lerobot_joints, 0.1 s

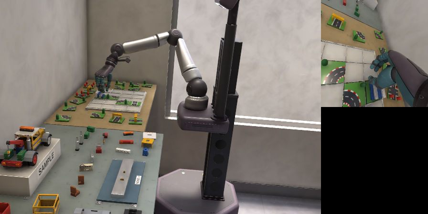R joints 54 45 72 90 -14 49 -51, 567 46 76, 1 3 -100, 49 87 3, 19, tips 15 30 124, 24 64 125, 6 64 125, -10 40 66, -22 39 60. Torso joints 493. Base. Camera 197 1762 623, 3 -94 -34, -100 -6 6
{"j1.pos": 54.0, "j2.pos": 45.3, "j3.pos": 72.3, "j4.pos": 89.8, "j5.pos": -13.5, "j6.pos": 49.2, "j7.pos": -51.3, "grip.pos": 20, "thumb_x.pos": 15.2, "thumb_y.pos": 29.8, "thumb_z.pos": 124.2, "index_x.pos": 24.2, "index_y.pos": 64.1, "index_z.pos": 125.1, "middle_x.pos": 6.5, "middle_y.pos": 63.7, "middle_z.pos": 125.1, "ring_x.pos": -9.9, "ring_y.pos": 40.1, "ring_z.pos": 65.7, "little_x.pos": -21.6, "little_y.pos": 39.0, "little_z.pos": 59.6, "t1.pos": 492.7, "forward.pos": 0.0, "left.pos": 0.0, "turn_left.pos": 0.0}

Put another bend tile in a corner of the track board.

{"j1.pos": 41.5, "j2.pos": 43.6, "j3.pos": 65.7, "j4.pos": 85.9, "j5.pos": -15.0, "j6.pos": 44.4, "j7.pos": -41.0, "grip.pos": 20, "thumb_x.pos": 15.2, "thumb_y.pos": 30.2, "thumb_z.pos": 124.3, "index_x.pos": 24.2, "index_y.pos": 64.1, "index_z.pos": 125.1, "middle_x.pos": 6.5, "middle_y.pos": 64.1, "middle_z.pos": 125.2, "ring_x.pos": -9.9, "ring_y.pos": 40.3, "ring_z.pos": 65.4, "little_x.pos": -21.2, "little_y.pos": 39.1, "little_z.pos": 59.4, "t1.pos": 492.7, "forward.pos": 0.1, "left.pos": 0.0, "turn_left.pos": 0.0}
